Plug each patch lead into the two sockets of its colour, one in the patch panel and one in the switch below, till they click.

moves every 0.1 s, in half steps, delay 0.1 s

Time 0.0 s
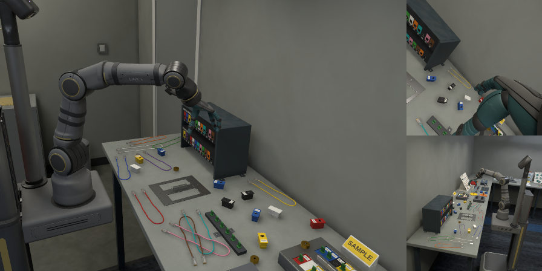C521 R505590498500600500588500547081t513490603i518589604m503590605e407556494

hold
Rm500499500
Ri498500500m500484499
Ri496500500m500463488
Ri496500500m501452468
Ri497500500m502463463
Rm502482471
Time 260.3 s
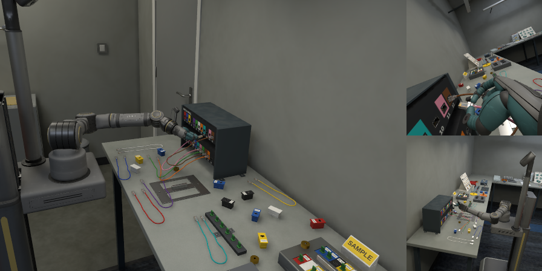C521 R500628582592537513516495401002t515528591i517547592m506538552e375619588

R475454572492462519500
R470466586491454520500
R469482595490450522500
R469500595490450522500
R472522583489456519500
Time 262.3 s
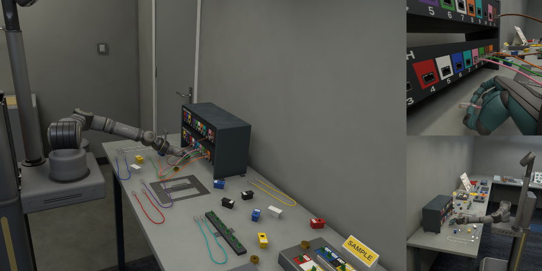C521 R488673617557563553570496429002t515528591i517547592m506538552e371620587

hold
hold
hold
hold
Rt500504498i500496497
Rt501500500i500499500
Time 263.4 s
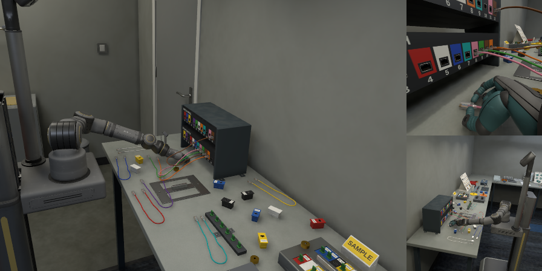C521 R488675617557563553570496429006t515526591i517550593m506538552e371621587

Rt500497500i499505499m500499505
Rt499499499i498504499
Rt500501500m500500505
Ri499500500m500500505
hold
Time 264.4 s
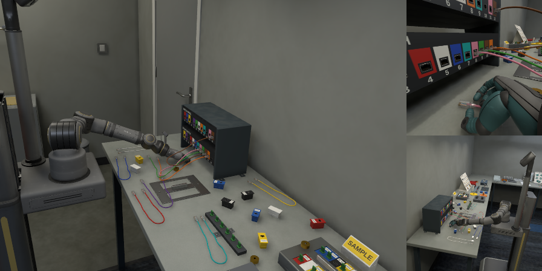C521 R488675617557563553570496429010t515523591i515555592m506537562e371621587

R501496498t499494500i499506500
R501490498t499493500i499507500
R499478494
R497468493t500498500i500501500
R485460483498500503500t500503499i500497499
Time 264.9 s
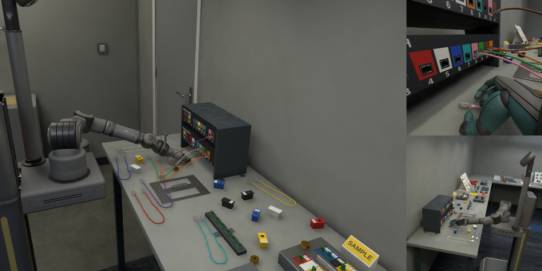C521 R487673616557563553570496429020t514517591i514562592m505537563e371618588

R471458468497500508500t500509498i501492498m501500498
R453462448494500513500t501505500i501496500m501500500
R437470433490500518500t501505499i501495499m500500499
R435480431490500518500t500498501i500500501m500500501
R445488443491502516500t500499500i500497500
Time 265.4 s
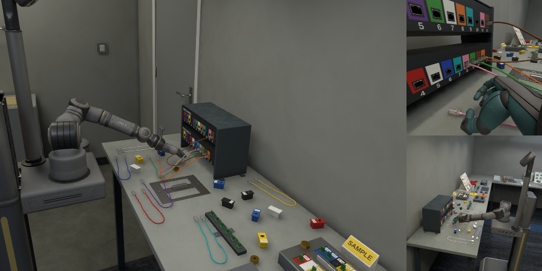C521 R479666608553568551570498429010t515524590i515555591m505537562e365601586

R464494461t500505498i501493497m500500498
R483498479495502507500t500499500i500501500m500500501
R494500491498500503500t500499501m500500501
Rm500500501
hold
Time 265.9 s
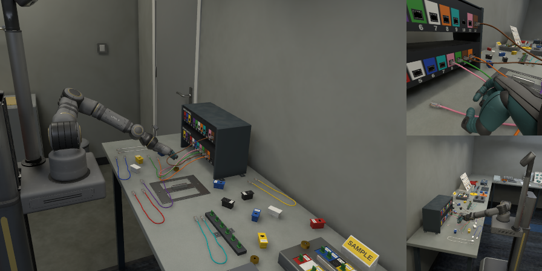C521 R473665602549573548570500429009t514524590i515554590m505537562e363595584

Rt500499500
R506500502
R521504515500498500500
R539510532500496500500
R559520552500492500500
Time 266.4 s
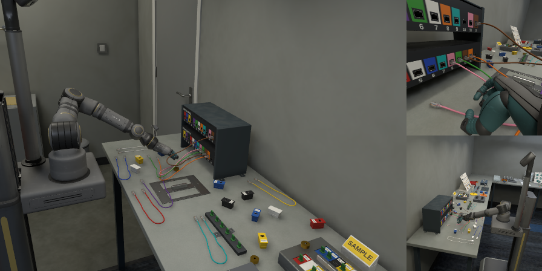C521 R474665603548573548570500429012t514522590i515556591m505537562e365596585

R571526563500490500500
R569530562
R557530551502492501500
R539534534
R524536521
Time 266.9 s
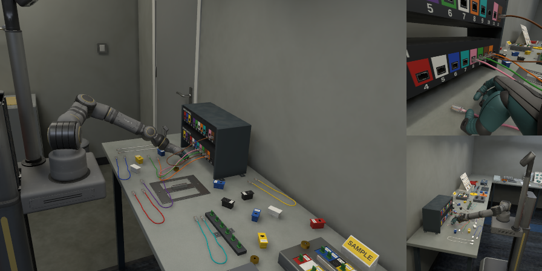C521 R487671615546573550574500433012t514522590i515556591m505537562e378604588

R514532512
R508522506
R505512503
hold
hold
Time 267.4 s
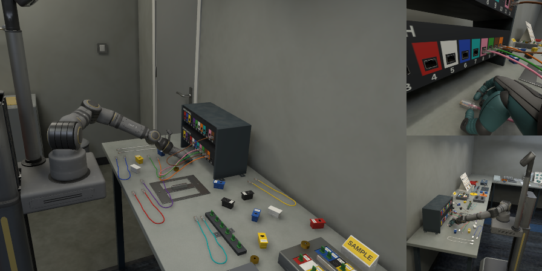C521 R489676617545573551575500434012t515522590i515556591m505537562e380608588

R501502498
Rt500505500i500496500
hold
hold
Ri500496501
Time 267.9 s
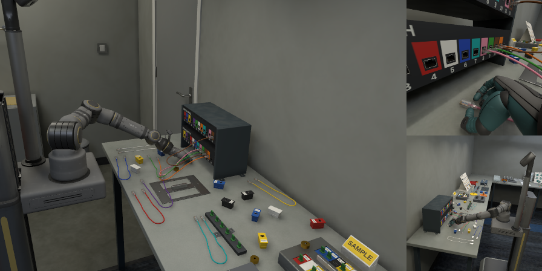C521 R489676617545573551575500434008t515525590i515554591m505537562e380608589

Ri500496501
Rt499502500
R500502500500500500500i501495500
Rt500503500i501495500
Rt500502499i500497499
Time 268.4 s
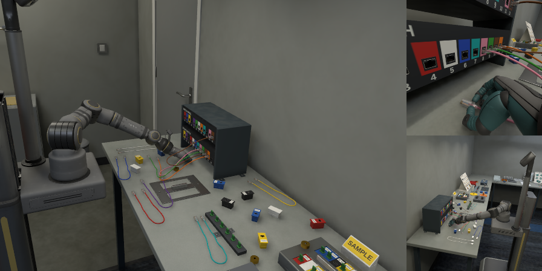C521 R489676617545573551575500434003t515528590i515549592m505537562e380609589

Rt501509496i502491495m500500498
Rt502515492i503486491m500500497
Rt502516491i503485490
Rm500500497
Rt502516491m500500497
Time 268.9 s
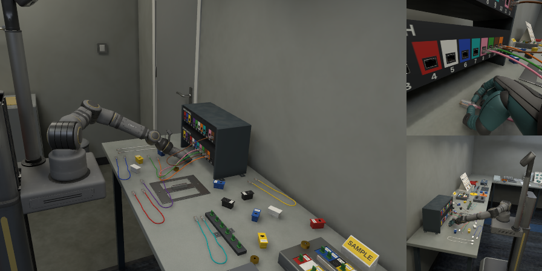C521 R489676617545573551575500434001t515528590i515548592m505537559e380609589

R501502498
Rm500500497
hold
hold
Rm500500498
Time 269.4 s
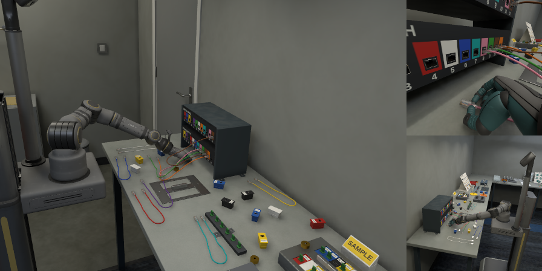C521 R489676617545573551575500434001t515528590i515548592m505537555e380609589

R501496498
R501482498
R502458497m500501498
R502426494501502498500t502513493i503487492
R501398491502504497500t501508496i502491495
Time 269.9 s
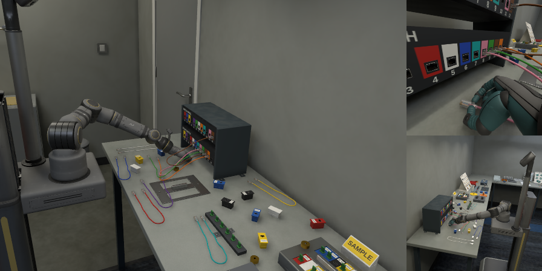C521 R489672617545573551575500434002t515529590i515548592m505537553e379605588

R502370487501508496500t501507497i502492496
R501352484503510495500
R500340478502512494500
R501336477503512492500t501509496i501491495
R501334477503514492500t501511495i501489493
